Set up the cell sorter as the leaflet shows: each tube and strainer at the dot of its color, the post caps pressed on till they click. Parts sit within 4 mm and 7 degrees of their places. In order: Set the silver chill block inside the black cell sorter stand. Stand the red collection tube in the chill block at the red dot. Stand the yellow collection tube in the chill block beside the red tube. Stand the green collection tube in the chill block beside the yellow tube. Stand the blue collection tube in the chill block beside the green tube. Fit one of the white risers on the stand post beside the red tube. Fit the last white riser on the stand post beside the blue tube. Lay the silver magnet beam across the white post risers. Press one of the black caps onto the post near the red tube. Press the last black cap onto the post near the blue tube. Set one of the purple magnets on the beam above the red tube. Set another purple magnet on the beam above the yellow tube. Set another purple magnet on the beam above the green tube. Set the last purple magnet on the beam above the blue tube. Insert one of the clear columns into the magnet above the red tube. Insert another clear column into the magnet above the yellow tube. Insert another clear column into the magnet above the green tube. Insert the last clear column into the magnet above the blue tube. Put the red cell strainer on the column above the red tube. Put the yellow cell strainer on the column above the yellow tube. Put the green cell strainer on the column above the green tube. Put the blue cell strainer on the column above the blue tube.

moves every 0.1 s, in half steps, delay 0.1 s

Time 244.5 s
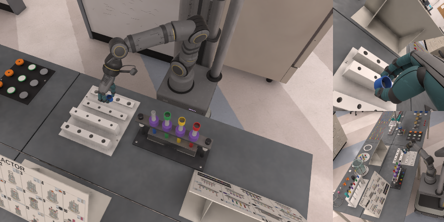C559 R447700381500600500440500420020t513522605i520554605m506554605e533658434

R600422444499480498500t500506499e546514490
R600426444499480498500e536510494
R602430443499480498500e532508498
R604434442499480498500e526508500
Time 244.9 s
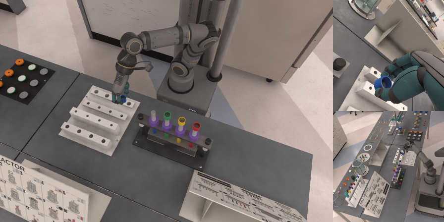C559 R464687371499600500449499414020t513522605i520554605m506555605e542661431

R604440442501480497500e522508500
R600450444501482497500
R594464449502484499500
R572486460500486500500
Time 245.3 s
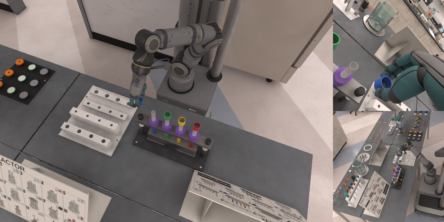C559 R481677362500600500459500409020t513522605i520554605m506555605e546662430

R550504473
R523512486
R507508495499498498500
hold
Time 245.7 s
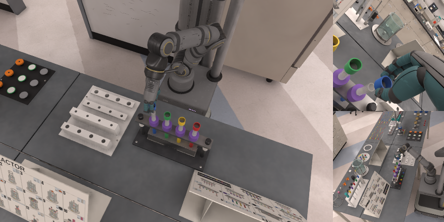C559 R492675356499600500464500407020t513522605i520554605m506555605e549663431

R497500499
hold
hold
R497502499
R497506499497500499500
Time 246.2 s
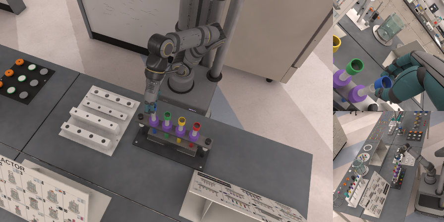C559 R492676356500600500465500406020t513522605i520554605m506555605e549663431

R499510498497500497500
R500510500
R498510501
R497510499
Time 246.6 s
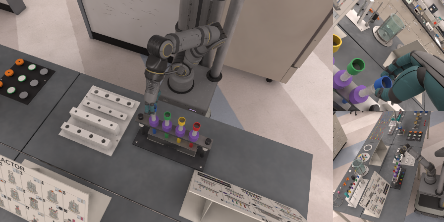C559 R492677356501600499465499406020t513522605i520554605m506555605e549663432

R497512499
R497512499
R498512501e509506496
R498512501
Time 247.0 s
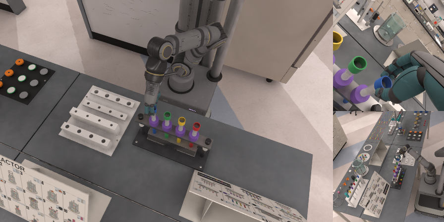C559 R492679356501600499465499406020t513522605i520554605m506555605e550663432

R498514501
R499514498
R497510499
R497506499
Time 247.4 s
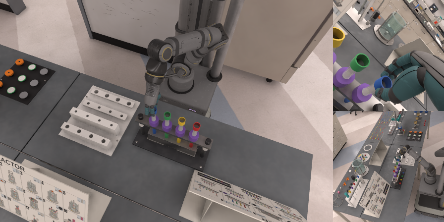C559 R492682356501600498465499406020t513522605i520554605m506555605e551664431

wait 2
Rt501503500i500498500m500499500
R498500501t500501500i500500501m500500501
Rt500499500i500501500m500501500
R499496498t500498500i500502500m500502500
R499488498t500498499i500502499m500503499
R498474501t500497500i500503500m500503500
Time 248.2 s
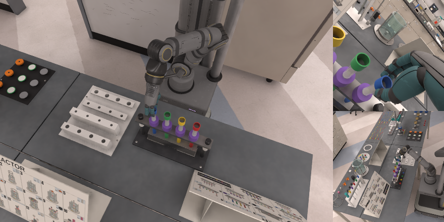C559 R492682356501600499465499406023t513521605i520555606m506556605e551664431

R500456511t500492500i500509500m500508500
R505440522t500488500i500514500m500513500
R515430546t500488500i500514500m500513500
R524428568e515502515
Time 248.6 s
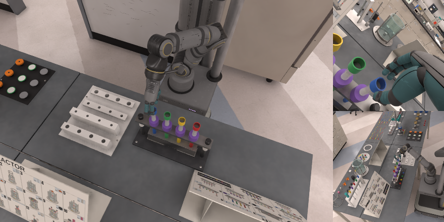C559 R492676357501600498465499406038t512514605i520564606m506564605e549663432

R529436586e527508519
R532448588
R527472576
R519492557
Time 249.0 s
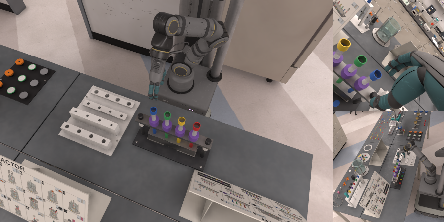C559 R497665370501600498465498406054t512506605i520573606m506572605e553664435

R509504533
hold
hold
R498500501
